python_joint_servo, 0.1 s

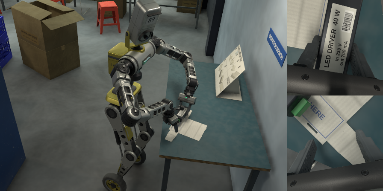R joints 63 49 -93 120 -124 62 20, 372 -116 45, 19 25 -95, 83 -56 2, 70. L joints 54 39 -78 107 75 -62 -31, 381 45 53, -2 -47 -88, -100 5 0, 50. Torso joints 446. Base. Camera 756 -1457 1257, -33 74 -58, 90 44 5
right.servo_j([1.105, 0.856, -1.617, 2.097, -2.171, 1.090, 0.354])
right.gripper.move(0.070)
left.servo_j([0.950, 0.688, -1.359, 1.863, 1.314, -1.089, -0.548])
left.gripper.move(0.050)
torso.move(0.446)
base.move(0.000, 0.000, 0.000)

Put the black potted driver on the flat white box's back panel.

right.servo_j([1.161, 0.921, -1.643, 2.043, -1.979, 1.038, -0.055])
left.servo_j([0.961, 0.612, -1.375, 1.821, 1.287, -1.088, -0.511])
left.gripper.move(0.040)
